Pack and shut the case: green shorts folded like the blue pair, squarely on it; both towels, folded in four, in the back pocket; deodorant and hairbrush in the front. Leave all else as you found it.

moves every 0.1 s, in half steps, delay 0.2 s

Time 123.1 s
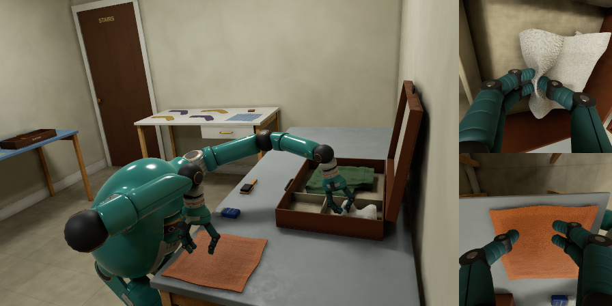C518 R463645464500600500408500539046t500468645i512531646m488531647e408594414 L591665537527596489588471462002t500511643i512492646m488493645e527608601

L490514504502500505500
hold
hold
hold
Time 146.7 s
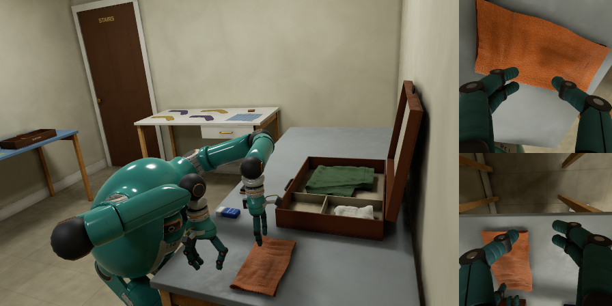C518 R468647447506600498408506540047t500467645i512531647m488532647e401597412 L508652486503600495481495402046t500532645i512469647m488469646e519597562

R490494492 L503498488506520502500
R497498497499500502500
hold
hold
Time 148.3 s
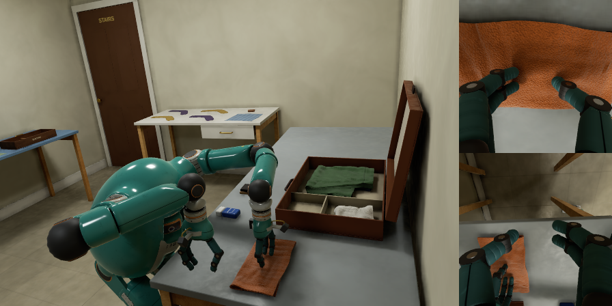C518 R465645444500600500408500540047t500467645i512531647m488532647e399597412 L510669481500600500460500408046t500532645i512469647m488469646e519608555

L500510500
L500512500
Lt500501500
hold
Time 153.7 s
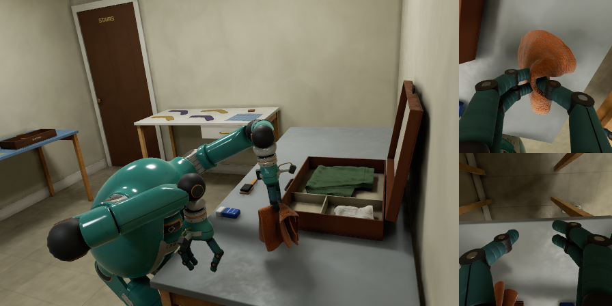C518 R465645444500600500408500540047t500467645i512531647m488532647e399597412 L524629492511599494492495400003t500509643i512488645m488490645e517588568

L537470524494474493500
L537470524494472493500e494480524
L537470524492472492500
L539472527492474492500
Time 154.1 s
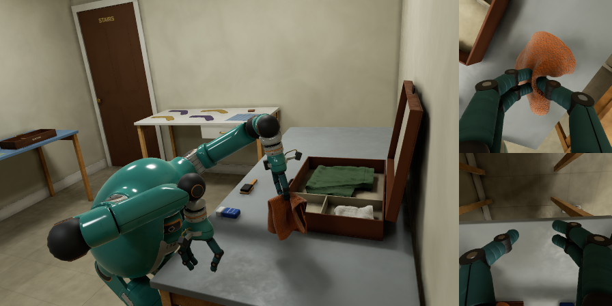C518 R465645444500600500408500540047t500467645i512531647m488532647e399597412 L532623497517598491511489401003t500509643i512488645m488490645e517585574

L545486528493476495500
L552496526491478496500
L556502526490478498500
L556502528490478498500
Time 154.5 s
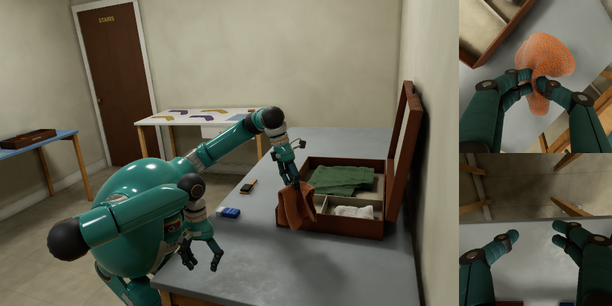C518 R465645444500600500408500540047t500467645i512531647m488532647e399597412 L541617503524597490529483406002t500509643i512488645m488490645e517582580

L556502528490478498500
L557502528490478498500
L557502528490478498500
L556502528490478498500
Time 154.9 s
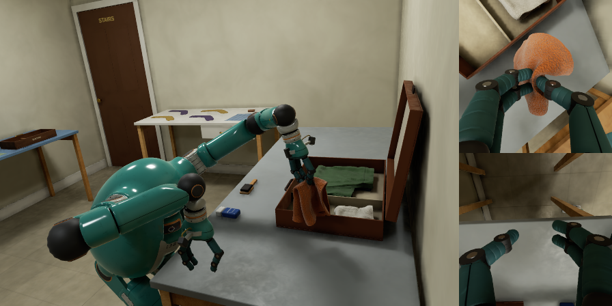C518 R465645444500600500408500540047t500467645i512531647m488532647e399597412 L553618509527595487544476414002t500509643i512489645m488490645e519585585

L556502528491478496500
L556502528491478496500
L556500528490480498500
L556500526490478498500
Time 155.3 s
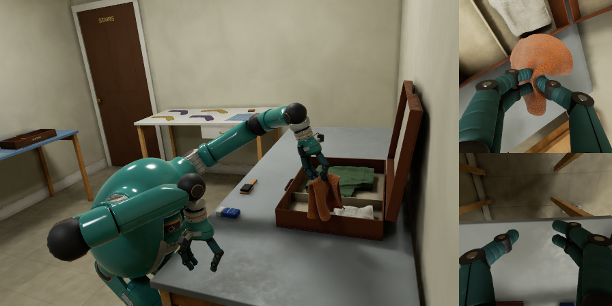C518 R465645444500600500408500540047t500467645i512531647m488532647e399597412 L566618515531594484557469424002t500509643i512489645m488490645e520587589

L556502526490478498500
L556502528491478496500
L556500528489478495500
L556502528488478497500
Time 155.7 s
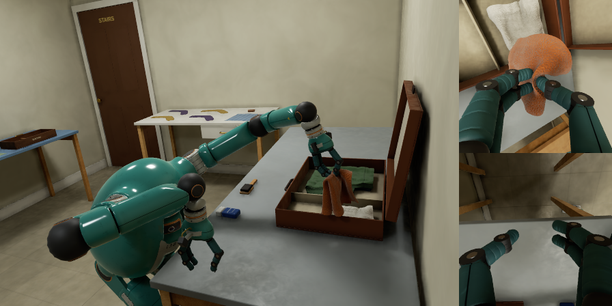C518 R465645444500600500408500540047t500467645i512531647m488532647e399597412 L578618521534592483568463437002t500509643i512489645m488490645e521589591

L557502528490478498500
L556502526491478496500
L555500525491478496500
L550502525492480499500
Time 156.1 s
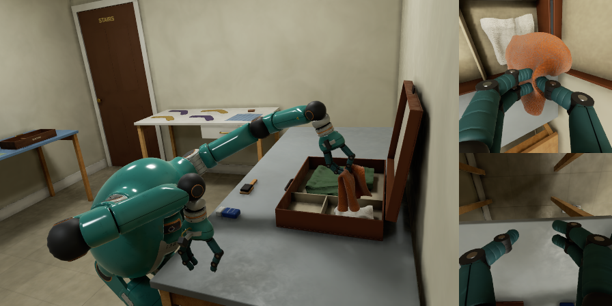C518 R465645444500600500408500540047t500467645i512531647m488532647e399597412 L591619527539590482576457452002t500509643i512489645m488490645e522591591

L532500516494488498500
hold
L502498501
hold
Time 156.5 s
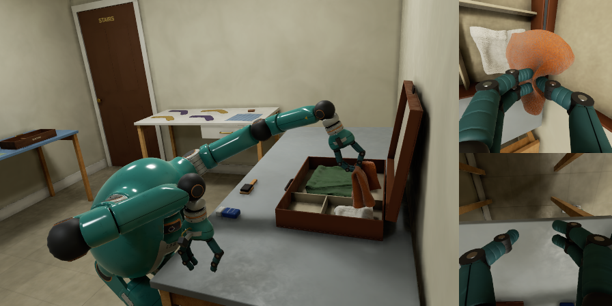C518 R465645444500600500408500540047t500467645i512531647m488532647e399597412 L601619532542589482581454465002t500509643i512489645m488490645e523593588

hold
hold
hold
hold
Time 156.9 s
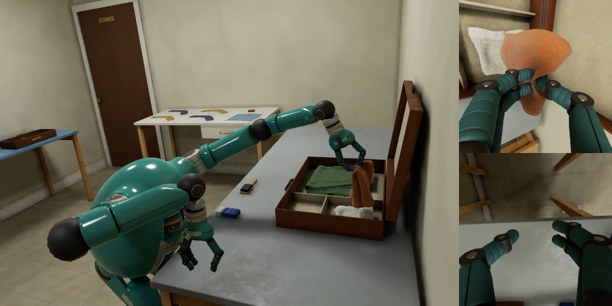C518 R465645444500600500408500540047t500467645i512531647m488532647e399597412 L601619532543588482581453465002t500509643i512489645m488490645e523593588

hold
hold
hold
hold
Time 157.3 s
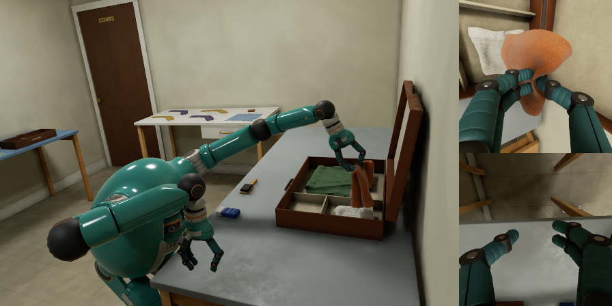C518 R465645444500600500408500540047t500467645i512531647m488532647e399597412 L601619532543588482581453465002t500509643i512489645m488490645e523593589

L505510498
L511522494499500497500
L515528491497500497500e503508503
L514528493497500497500
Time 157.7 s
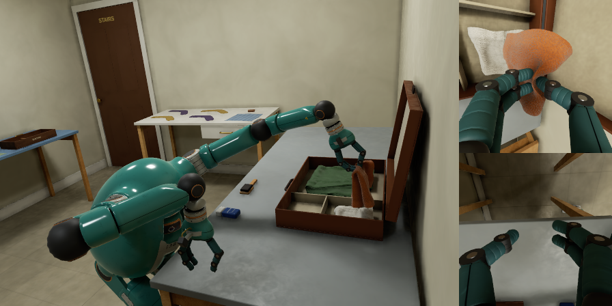C518 R465645444500600500408500540047t500467645i512531647m488532647e399597412 L601620532543588482581453465002t500509643i512489645m488490645e523593588

L511526494498498495500
L512526492498498495500
L514524493498500495500
L514526493497500497500
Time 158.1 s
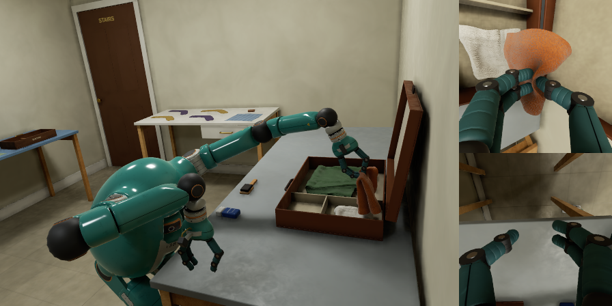C518 R465645444500600500408500540047t500467645i512531647m488532647e399597412 L604626530546587481580450466002t500509643i512489645m488490645e524595589

L516522492497500497500
L518518493498500495500
L518516493497500492500
L519516491497500492500
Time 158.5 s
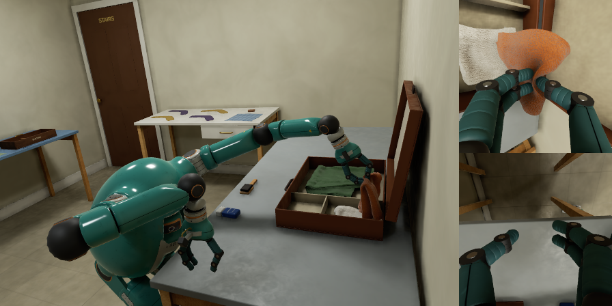C518 R465645444500600500408500540047t500467645i512531647m488532647e399597412 L608631528548585479578447466002t500509643i512489645m488490645e525598588

L518518493498500495500
L516518492498500495500
L509518495
L500520500
